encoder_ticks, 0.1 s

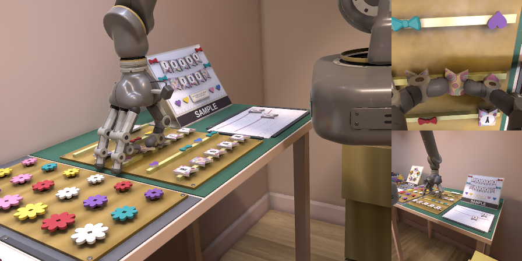R joints 17 34 6 115 -11 35 -84, 536 -94 15, 1 3 -100, 43 90 4, 19, tips 0 -23 157, 30 99 174, 0 19 159, -30 97 175. Torso joints 715. Camera 151 700 321, 29 -91 -30, -96 -28 -9
2244,2437,2113,3361,1920,2446,1089,19,0,-23,157,30,99,174,0,19,159,-30,97,175,715

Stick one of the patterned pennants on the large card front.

2244,2437,2113,3361,1920,2445,1089,4,0,-21,157,30,100,173,0,17,159,-30,101,173,715
